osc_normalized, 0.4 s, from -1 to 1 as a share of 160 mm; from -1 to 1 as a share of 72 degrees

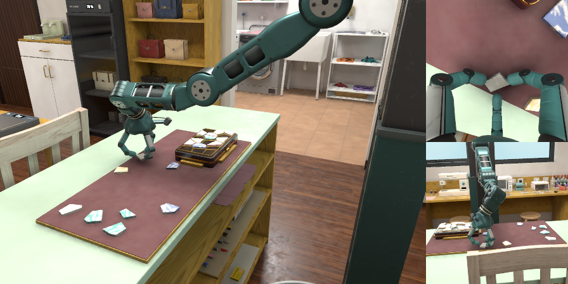R 615 0 20, 0 0 -100, -9 100 0, 41, tips 0 -29 136, 25 14 137, -25 14 137. Base. Camera -40 799 506, 40 -83 -40, -90 -44 0

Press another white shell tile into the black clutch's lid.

[-0.002, 0.000, -0.049, 0.000, 0.000, 0.000, 0.67, 0.000, 0.031, 0.000, -0.036, -0.020, 0.000, 0.036, -0.020, 0.000, 0.000, 0.000, 0.000]
